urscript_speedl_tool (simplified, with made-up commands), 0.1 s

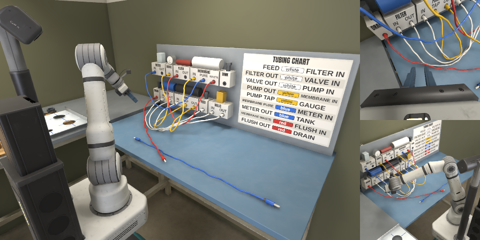R -273 393 1209, 55 80 25, 40 1 -92, 22. Camera 531, -1 40 92, 100 2 0

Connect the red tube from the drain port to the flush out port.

speedl(in_tool([-0.013, 0.266, 0.034, -0.51, 0.01, 0.67]), a=5)
rq_move(204)
